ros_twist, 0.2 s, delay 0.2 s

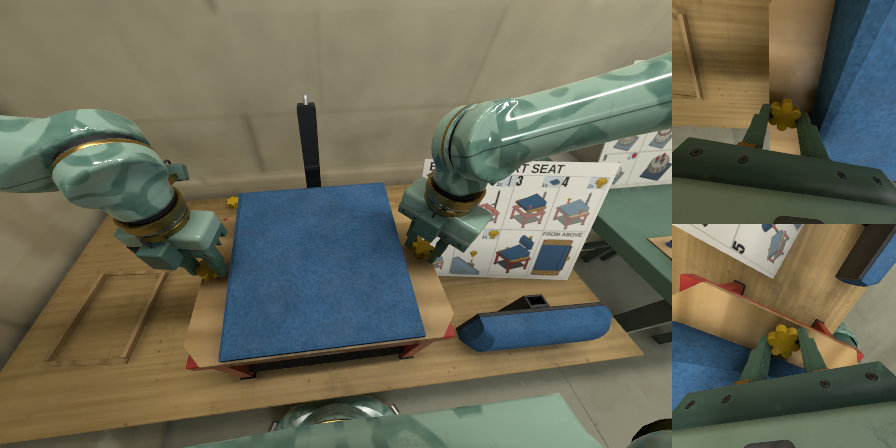R 376 -185 223, 0 0 -100, -78 -62 0, 35. L 375 184 227, -1 -1 -100, -17 -98 1, 35. Base. Camera 174 -9 568, 62 -7 -78, -11 -99 0

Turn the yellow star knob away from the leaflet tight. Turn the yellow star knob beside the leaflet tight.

right_twist: {linear: {x: 0.000, y: 0.000, z: 0.000}, angular: {x: 0.00, y: 0.00, z: 0.00}}
right_gripper: {position: 0.054}
left_twist: {linear: {x: 0.000, y: 0.000, z: 0.000}, angular: {x: 0.00, y: 0.00, z: 0.00}}
left_gripper: {position: 0.028}
cmd_vel: {linear: {x: 0.000, y: 0.000}, angular: {z: 0.00}}
